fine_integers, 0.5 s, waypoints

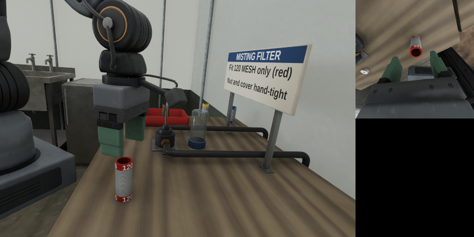R 153 -304 120, 0 0 -100, -97 -25 0, 66. Base. Camera -89 -548 264, 84 47 -28, 51 -86 8
15282,-30447,11952,-24780,19277,-26,6592,0,0,0

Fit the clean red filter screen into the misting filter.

14961,-30821,7106,-24778,19279,-28,5392,24,0,2
